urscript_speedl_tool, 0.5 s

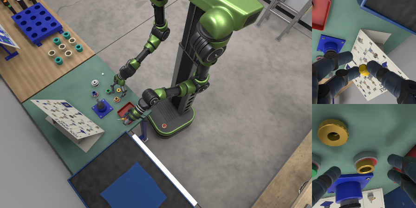R -256 1371 682, -17 82 -55, 87 -13 -47, 65, tips 0 -41 145, 12 40 147, -12 40 147. L -155 1126 389, -57 82 -2, -33 -26 -91, 12, tips 0 12 146, 12 -24 147, -12 -11 147. Base. Camera 2257, 2 92 40, 100 -3 0

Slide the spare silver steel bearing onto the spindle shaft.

speedl(in_tool([-0.016, 0.002, 0.040, 0.00, 0.00, 0.00]), a=5) # right
rq_move(125) # right
set_thumb([0.000, 0.000, 0.000]) # right
set_index([0.000, 0.000, 0.000]) # right
set_middle([0.000, 0.000, 0.000]) # right
speedl(in_tool([0.000, 0.000, -0.001, 0.00, 0.00, 0.00]), a=5) # left
rq_move(255) # left
set_thumb([0.000, 0.000, 0.000]) # left
set_index([0.000, 0.000, 0.000]) # left
set_middle([0.000, 0.000, 0.000]) # left
set_base([0.000, 0.000, 0.000])
